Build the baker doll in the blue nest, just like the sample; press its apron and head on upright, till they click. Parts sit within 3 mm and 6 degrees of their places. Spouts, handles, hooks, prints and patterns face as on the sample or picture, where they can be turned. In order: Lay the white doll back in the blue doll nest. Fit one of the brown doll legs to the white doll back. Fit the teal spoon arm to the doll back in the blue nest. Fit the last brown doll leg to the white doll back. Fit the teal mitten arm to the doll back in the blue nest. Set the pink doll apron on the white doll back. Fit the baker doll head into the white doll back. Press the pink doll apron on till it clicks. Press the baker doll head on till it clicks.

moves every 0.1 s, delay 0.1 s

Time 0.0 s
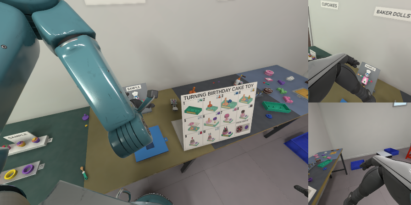C546 R632612259518564574598494482096t515488623i521606624m504606625e566594163 L486578327538557573589500454096t515512623i521394624m504394625e451504309 E513546

hold
E491501
E470504
E450507
E446507
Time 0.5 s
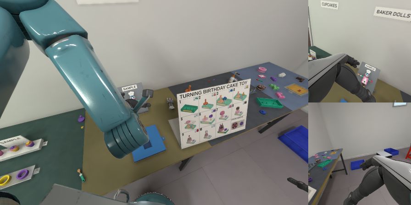C547 R629612268513564575599494488096t515488623i521606624m504606625e570594168 L479578326533557575592500460096t515512623i521394624m504394625e446504306 E509547

E462505
hold
hold
hold
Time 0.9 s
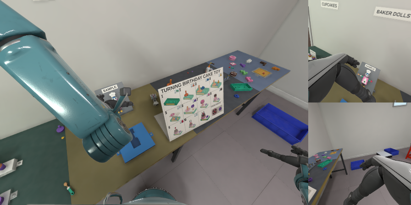C548 R622612288500564577600494504096t515488623i521606624m504606625e580594180 L464577321520557579597500475096t515512623i521394624m504394625e435503296 E500548

hold
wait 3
L502501500500499498500
L505503499499498495500
L509506498498496490500
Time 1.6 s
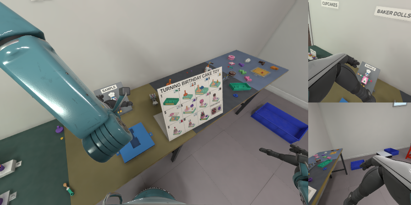C548 R621612289500564577600494505096t515488623i521606624m504606625e580594180 L464578321520557580597498477096t515512623i521394624m504394625e435503296 E500548

L513509497498493484500e495515507
L517511496497490479500e491523510
L520512495495486474500e489527510
L523513495494482470500e489529510
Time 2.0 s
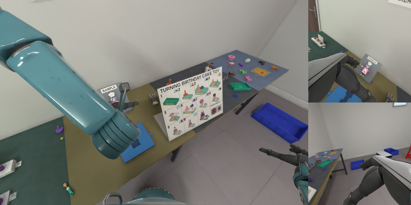C548 R621612289500564577600494505096t515488623i521606624m504606625e580594180 L471581320525555580596473489096t515512623i521394624m504394625e433509299 E500548

L524513494493478467500e487534510
L523512494491473465500e487540508
L521511494488468464500e484543506
L519510495486463463500e483546503
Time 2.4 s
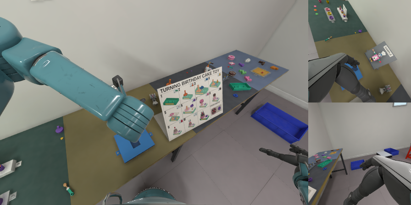C548 R621612289500564577600494505096t515488623i521606624m504606625e580594180 L480587317521552582569432525096t515512623i521394624m504394625e428524303 E500548

L515509496483458464500e481548499
L511509497480454466500e480550495
L505508499477450468500e479549491
L500507501475448471500e478550486
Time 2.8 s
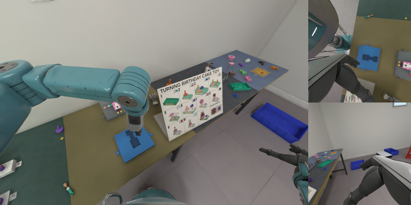C548 R621612289500564577600494505096t515488623i521606624m504606625e580594180 L485591315500568573498427568096t515512623i521394624m504394625e420544303 E500548

L495507504472446474500e478548482
L489507506470446477500e478545477
L484507508468446480500e478542474
L479507509467448483500e479538471
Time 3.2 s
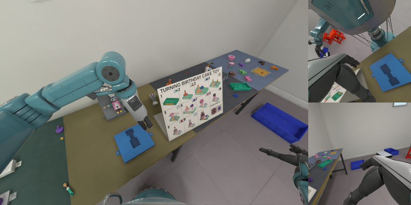C548 R621612289500564577600494505096t515488623i521606624m504606625e580594180 L482595315487594531424470557096t515512623i521394624m504394625e411564296 E500548

L475508510467451485500e479534470
L472508510467454487500e480529469
L469507510469458489500e482524469
L468507509471462490500e484520470
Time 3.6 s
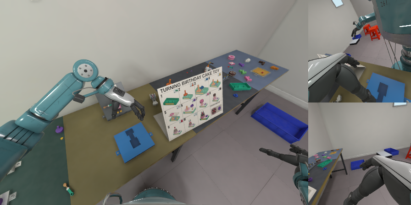C548 R621612289500564577600494505096t515488623i521606624m504606625e580594180 L472598317505597477400504496096t515512623i521394624m504394625e402578283 E500548

L468507509473466491500e485516472
L469507508476471493500e488512476
L472505506480476494500e490508479
L477504504484481495500e492506483
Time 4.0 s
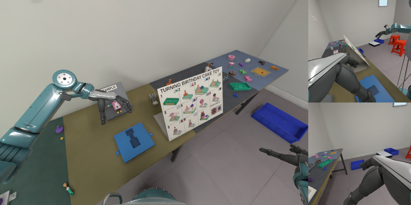C548 R621612289500564577600494505096t515488623i521606624m504606625e580594180 L459600320534581452414505449096t515512623i521394624m504394625e396585271 E500548

L482504503488486497500e494504487
L488503502492491498500
L494501501
L498500500499499500500
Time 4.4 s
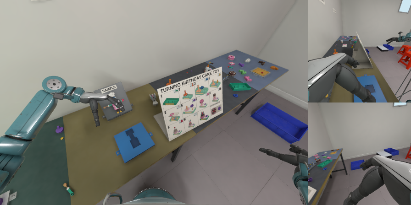C548 R621612289500564577600494505096t515488623i521606624m504606625e580594180 L453601321547571447426500433096t515512623i521394624m504394625e393587265 E500548

hold
hold
hold
B502499499
B510496494
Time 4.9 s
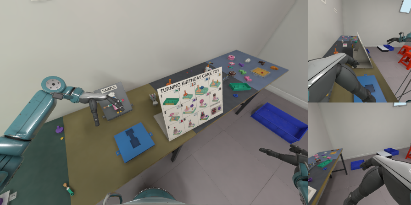C548 R621612289500564577600494505096t515488623i521606624m504606625e580594180 L453601321547571447426500433096t515512623i521394624m504394625e393587265 E500548

B521491487
L501501503500500500500 B532485480
B541480475
B549477470
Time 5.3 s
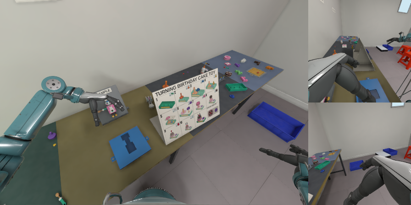C548 R622612289500564577600494505096t515488623i521606624m504606625e580594181 L453601321547571447426500433096t515512623i521394624m504394625e393587265 E500548

L501500500 B554474467
B556473465
B556473465
B554474466
